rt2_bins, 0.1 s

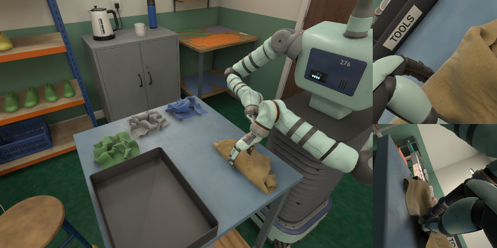R 410 -44 27, 56 29 -77, 31 80 52, 0, tips 13 35 105, 19 41 105, 4 38 106. L 493 -16 16, -4 0 -100, -100 0 4, 75, tips 13 6 104, 18 -81 105, 3 -83 105. Base. Camera 935 335 576, -41 -68 -60, -85 52 -1

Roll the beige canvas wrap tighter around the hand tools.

0 128 128 128 128 128 128 254 128 128 128 128 128 128 128 128 128 128 128 128 128 128 128 50 128 127 127 128 129 128 128 130 128 128 128 128
